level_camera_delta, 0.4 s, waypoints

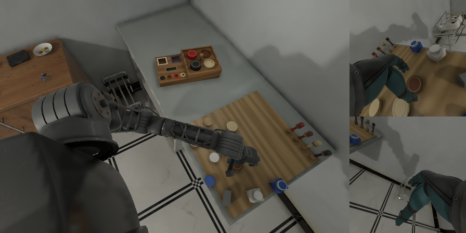R 342 573 -440, 0 100 0, 95 0 31, 96, tips 15 -12 123, 21 106 124, 4 106 125, -13 107 122. L 278 680 115, 0 100 0, -100 0 3, 75, tips 15 -2 124, 23 -92 125, 6 -92 125, -10 -40 66. Base. Head 72 64. Camera 1502, 0 90 44, 100 0 0

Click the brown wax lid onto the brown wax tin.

R500500500t500500500i500500500m500500500r500500500 L500505500500500500499t500499500i500501500m500500500r500500500 B500500500 E499500
